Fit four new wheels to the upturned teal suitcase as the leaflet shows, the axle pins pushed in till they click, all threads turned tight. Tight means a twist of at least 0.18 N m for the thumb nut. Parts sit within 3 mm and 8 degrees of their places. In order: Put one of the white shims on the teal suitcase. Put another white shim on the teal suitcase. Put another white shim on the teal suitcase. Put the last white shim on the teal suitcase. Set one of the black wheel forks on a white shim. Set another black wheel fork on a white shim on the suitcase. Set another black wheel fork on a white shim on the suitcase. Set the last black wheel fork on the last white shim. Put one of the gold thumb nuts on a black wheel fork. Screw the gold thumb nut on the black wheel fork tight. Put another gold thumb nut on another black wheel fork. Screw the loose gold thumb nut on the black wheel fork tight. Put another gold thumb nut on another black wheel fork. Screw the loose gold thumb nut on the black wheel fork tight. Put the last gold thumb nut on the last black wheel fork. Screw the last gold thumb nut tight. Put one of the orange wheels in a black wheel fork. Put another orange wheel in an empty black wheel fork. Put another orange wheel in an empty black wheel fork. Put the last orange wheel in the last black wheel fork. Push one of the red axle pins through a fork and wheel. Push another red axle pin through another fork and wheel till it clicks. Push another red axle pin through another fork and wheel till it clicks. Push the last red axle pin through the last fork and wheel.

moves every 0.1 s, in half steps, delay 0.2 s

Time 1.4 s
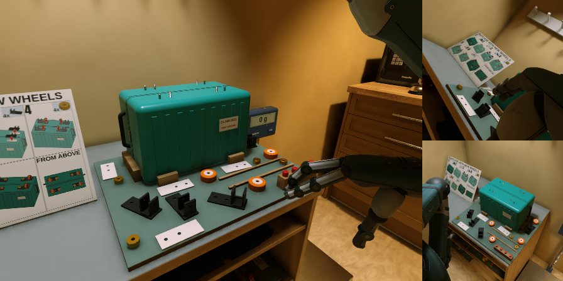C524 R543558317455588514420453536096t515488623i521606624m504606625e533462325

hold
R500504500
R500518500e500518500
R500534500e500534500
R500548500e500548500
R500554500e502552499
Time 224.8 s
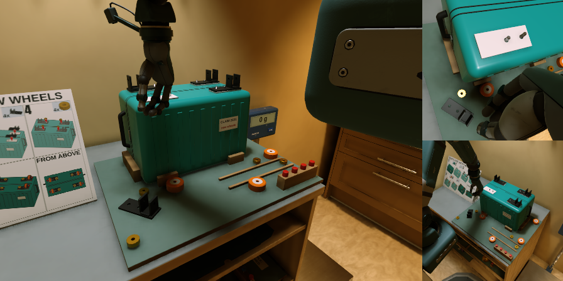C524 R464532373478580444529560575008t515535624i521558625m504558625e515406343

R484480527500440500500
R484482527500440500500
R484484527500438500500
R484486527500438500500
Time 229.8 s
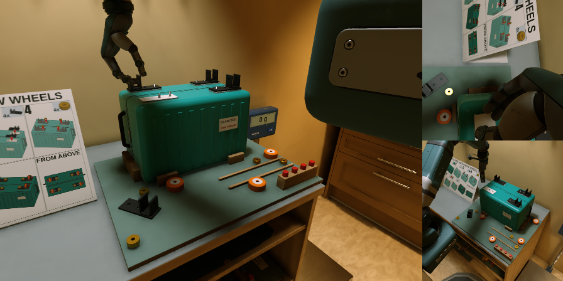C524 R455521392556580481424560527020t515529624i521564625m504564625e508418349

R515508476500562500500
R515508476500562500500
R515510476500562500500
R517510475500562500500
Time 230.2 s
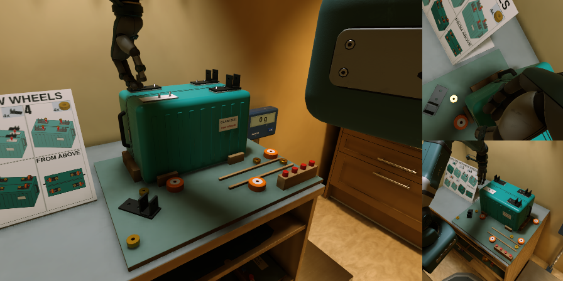C524 R458523387542581458443559557020t515529624i521564625m504564625e511413347

R517512475500562500500
R517512475500562500500
R517516475500562500500
R516516473500562500500
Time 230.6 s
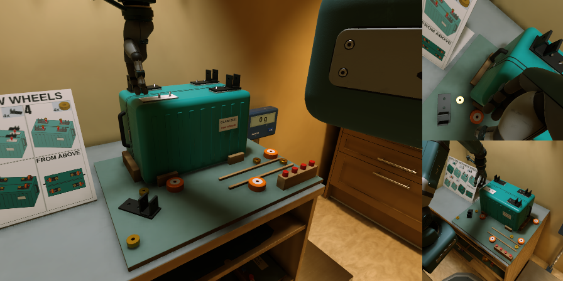C524 R460525381518581444474559576020t515529624i521564625m504564625e514409345

R516520473500562500500
R514522474500562500500
R514526474500562500500
R514528474500562500500
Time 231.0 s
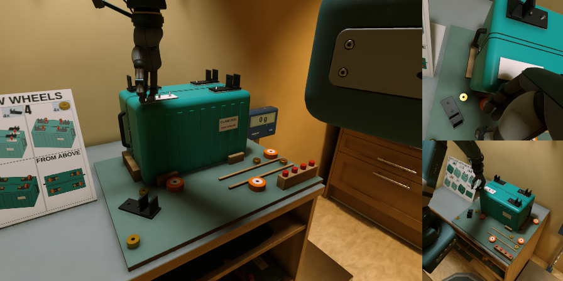C524 R463529375492580441509560580020t515529624i521564625m504564625e515406343

R513532475500562500500
R511534475498562501500
R511538475498562501500
R511542475498562501500
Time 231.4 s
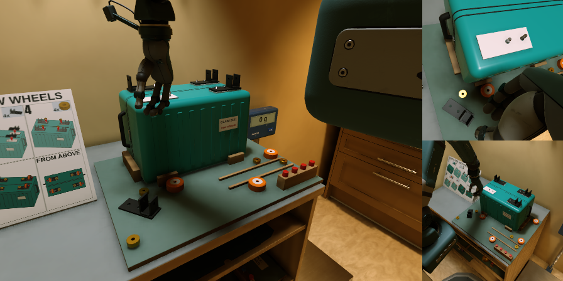C524 R465535370466580450543560567020t515529624i521564625m504564625e514406341

R511544475500562500500
R508546474500562500500
R508550474498562501500
R506554475497562499500
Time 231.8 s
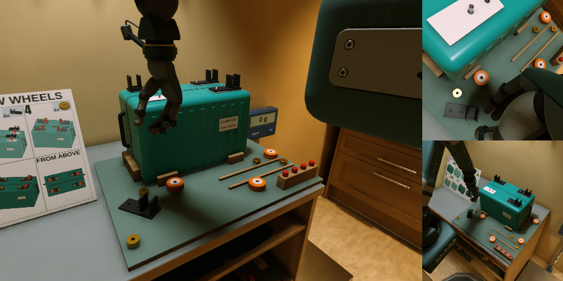C524 R466544366447580470568561541020t515529624i521564625m504564625e510409341

R506560475497562499500
R506564475500560500500
R505568477500556500500
R504570480500550500500
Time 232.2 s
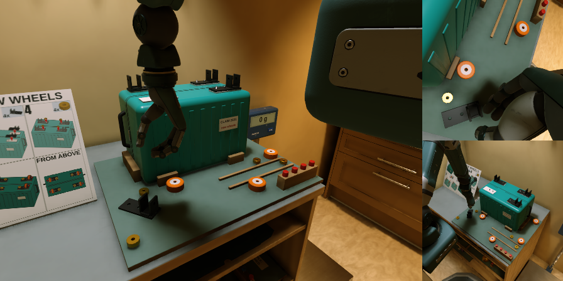C524 R467556361440580495579560507020t515529624i521564625m504564625e503416340

R501572485500538500500
R501568491500526500500
R503542495
R502516499
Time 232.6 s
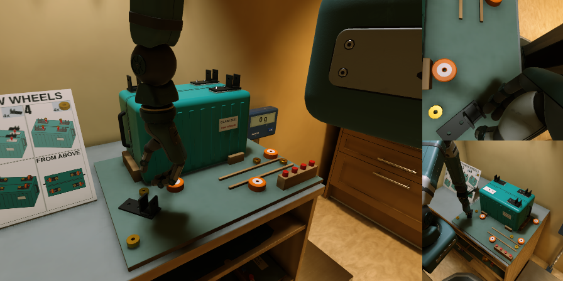C524 R468571358441580514577560481020t515529624i521564625m504564625e495429341

R502500499500500500500
hold
R500502500
R500516500
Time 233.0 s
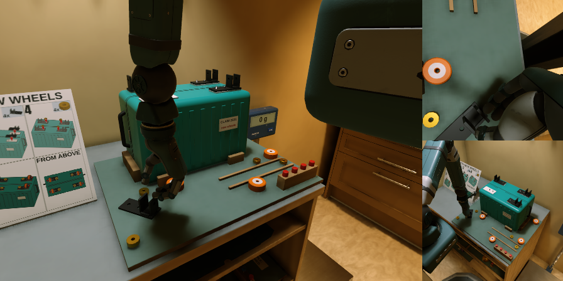C524 R468575358442580516577560479020t515529624i521564625m504564625e495430341

R502532499
R502538499
R502538499
R500532500
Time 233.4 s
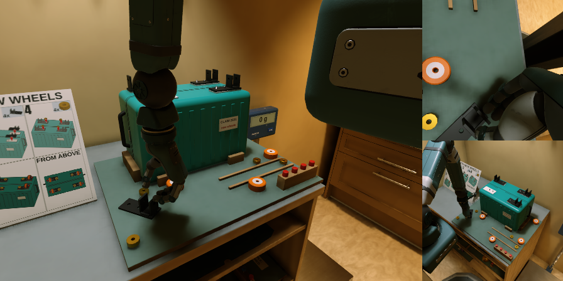C524 R468579358442580516577560479020t515529624i521564625m504564625e493435342

R500526500
R500520500
R500516500
hold
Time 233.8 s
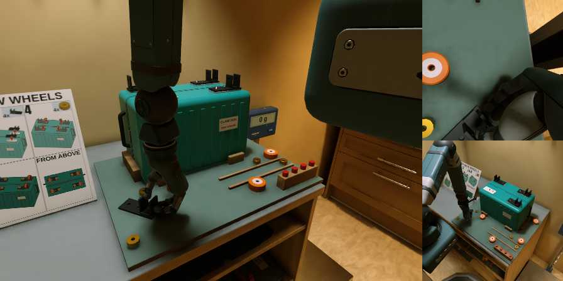C524 R468586358442580516577560479020t515529624i521564625m504564625e491441343

hold
hold
hold
Rt500505500i500496500m500496500
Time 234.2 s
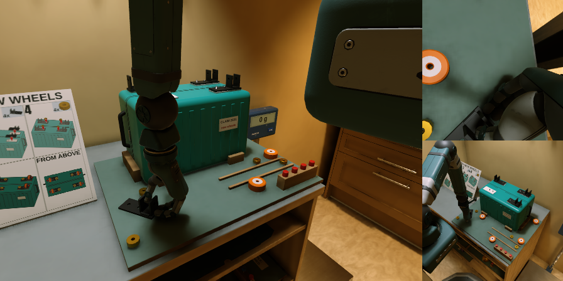C524 R468587358442580516577560479020t515529624i521564625m504564625e491442343

hold
Ri500496500m500495500
Rt500501500i500499500m501500500
Rm500501500
Rt500503500i500498500m500500499
Rt500503499m500499500
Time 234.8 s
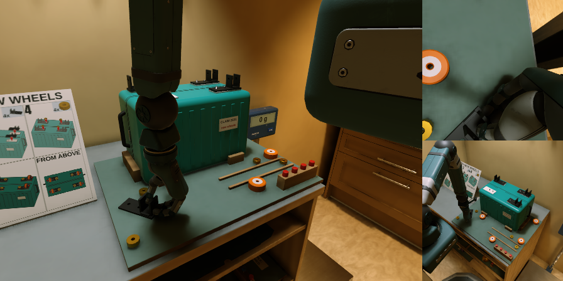C524 R468587358442580516577560479013t515533624i521560625m504561625e491442343

hold
Ri500498499m500499500
hold
hold
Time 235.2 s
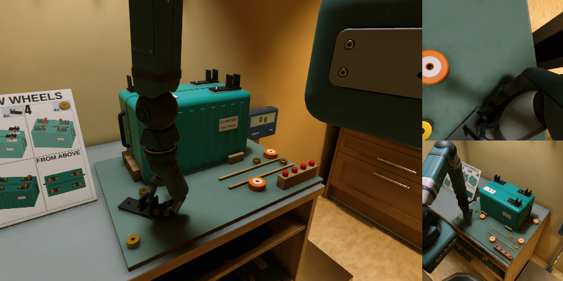C524 R468587358442580516577560479010t515535624i521559626m504560625e491442343

R500490500
R500478500
R500466500
R500458500
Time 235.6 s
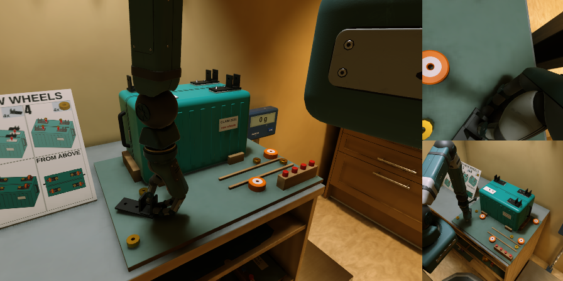C524 R468585358442580516577560479009t515535624i521559625m504560625e492440343

R499442504500494500500
R500430506500484500500
R499422511500470500500
R499420517500458500500
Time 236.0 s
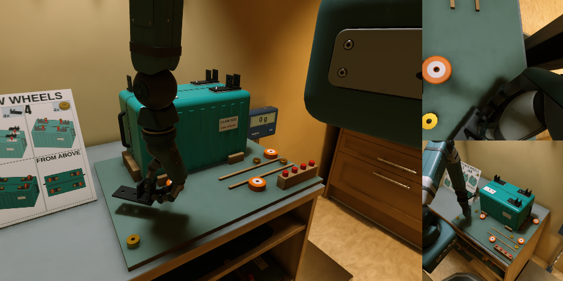C524 R468574358441580513578560483009t515535624i521559625m504560625e495429341

R497422522500450500500
R496426525500444500500
R494432525500440500500
R494436525500438500500
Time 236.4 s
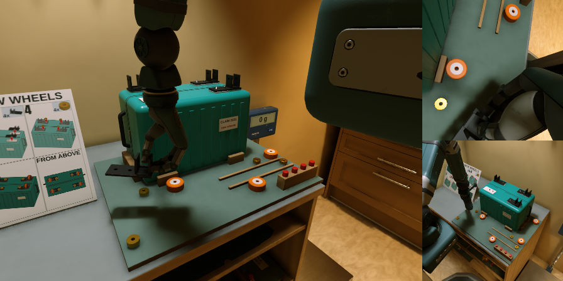C524 R467557362440580492579560511009t515535624i521559625m504560625e504416341

R494442525500438500500
R492446526500438500500
R492450526501438502500
R491454524501438502500
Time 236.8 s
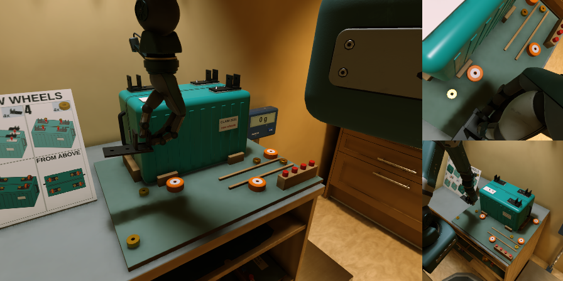C524 R466545366450580467567560544009t515535624i521559625m504560625e511409341

R489458525500438500500
R487460525500438500500
R487464525500438500500
R487468525500438500500
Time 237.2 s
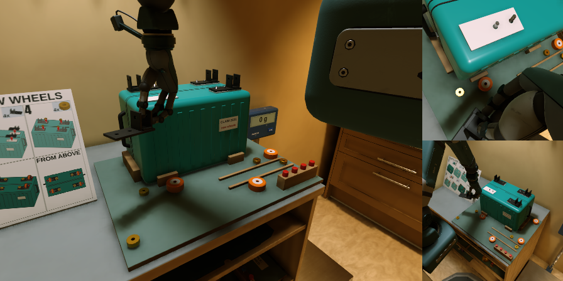C524 R465535370469580449541560569009t515535624i521559625m504560625e514406342

R486472526500440500500
R486476526500440500500
R484480527500438500500
R484482527501438502500
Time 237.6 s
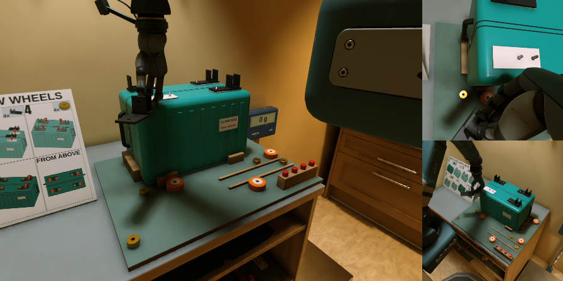C524 R463529375494580440507560580009t515535624i521559625m504560625e515407344

R484484527501438502500
R484486527500438500500
R483486525500438500500
R483488525500440500500
